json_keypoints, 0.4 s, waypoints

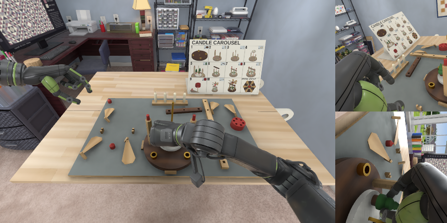R 427 18 90, 67 0 -74, 1 100 0, 8, tips 15 31 124, 16 62 125, 7 45 63, -10 43 56, -22 42 51. L 475 269 239, -2 -55 -83, -71 59 -38, 19, tips 15 -23 124, 15 -70 126, 6 -44 74, -10 -40 66, -21 -39 59. Base. Head 0 42. Camera 106 2 500, 74 0 -67, 0 -100 0
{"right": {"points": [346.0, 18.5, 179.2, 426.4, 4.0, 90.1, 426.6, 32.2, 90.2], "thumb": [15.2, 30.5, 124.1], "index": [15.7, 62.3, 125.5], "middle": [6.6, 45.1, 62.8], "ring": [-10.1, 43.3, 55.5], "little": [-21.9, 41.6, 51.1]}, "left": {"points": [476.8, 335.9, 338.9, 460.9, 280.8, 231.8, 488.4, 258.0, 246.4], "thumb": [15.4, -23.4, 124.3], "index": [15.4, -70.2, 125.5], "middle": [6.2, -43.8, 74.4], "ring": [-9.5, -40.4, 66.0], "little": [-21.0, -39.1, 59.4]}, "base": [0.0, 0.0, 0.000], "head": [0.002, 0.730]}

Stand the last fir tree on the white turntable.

{"right": {"points": [346.3, 18.5, 179.1, 426.6, 2.3, 90.0, 426.8, 33.8, 90.0], "thumb": [15.2, 27.3, 124.2], "index": [15.7, 65.9, 125.8], "middle": [6.5, 45.1, 62.7], "ring": [-10.2, 43.6, 55.3], "little": [-21.3, 40.9, 51.2]}, "left": {"points": [476.7, 335.0, 339.3, 461.2, 280.0, 232.1, 488.1, 257.6, 246.4], "thumb": [14.6, -22.8, 124.3], "index": [15.2, -70.7, 125.7], "middle": [6.1, -43.9, 74.6], "ring": [-9.6, -40.4, 64.6], "little": [-21.5, -39.1, 58.9]}, "base": [0.3, -0.4, -0.001]}
